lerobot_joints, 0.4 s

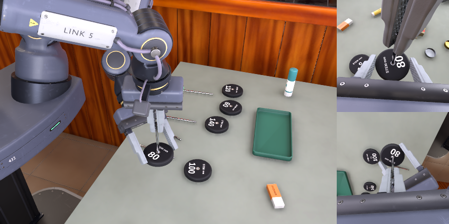R joints -24 51 14 77 -20 63 -70, 478 80 182, -7 16 -98, -91 -41 0, 5. L joints 29 49 39 131 22 -38 -71, 478 80 105, 67 -37 -64, -48 -88 0, 69. Torso joints 516. Camera 765 -372 628, -39 69 -61, 88 48 -2
{"right_j1.pos": -23.9, "right_j2.pos": 51.3, "right_j3.pos": 13.8, "right_j4.pos": 76.9, "right_j5.pos": -19.8, "right_j6.pos": 63.5, "right_j7.pos": -69.7, "right_grip.pos": 4, "left_j1.pos": 28.6, "left_j2.pos": 48.9, "left_j3.pos": 39.1, "left_j4.pos": 130.8, "left_j5.pos": 21.9, "left_j6.pos": -38.4, "left_j7.pos": -70.9, "left_grip.pos": 63, "t1.pos": 516.3}

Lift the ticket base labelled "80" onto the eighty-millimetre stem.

{"right_j1.pos": -36.0, "right_j2.pos": 47.3, "right_j3.pos": -2.7, "right_j4.pos": 83.8, "right_j5.pos": -12.5, "right_j6.pos": 52.3, "right_j7.pos": -20.8, "right_grip.pos": 0, "left_j1.pos": 28.6, "left_j2.pos": 48.5, "left_j3.pos": 39.3, "left_j4.pos": 131.0, "left_j5.pos": 22.1, "left_j6.pos": -38.3, "left_j7.pos": -70.7, "left_grip.pos": 54, "t1.pos": 515.3}
